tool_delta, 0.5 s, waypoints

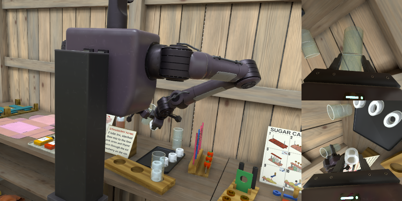R 48 355 1177, -17 64 75, -17 73 -66, 42. L 23 355 1413, 52 35 78, -61 -49 62, 58. Base. Camera 570, 1 19 98, 100 -7 0

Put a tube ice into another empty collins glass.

R484464506523499491491 L491469465518481536489 B500500500
